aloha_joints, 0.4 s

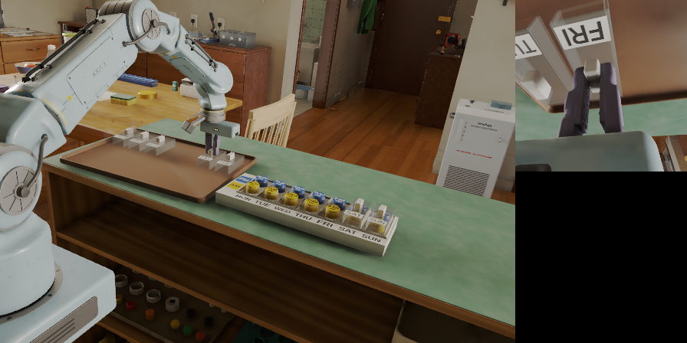R joints -11 58 -13 66 -5 67 -25, 713 51 43, 0 0 -100, -6 100 0, 11. Torso joints 487. Base. Camera -247 -546 469, 83 39 -39, 45 -89 8
[-0.190, 1.018, -0.232, 1.152, -0.083, 1.168, -0.441, 0.15, 0.487, 0.000, 0.000, 0.000]

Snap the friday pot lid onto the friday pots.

[-0.146, 0.919, -0.241, 1.193, -0.122, 1.238, -0.501, 0.09, 0.487, 0.000, 0.000, 0.000]
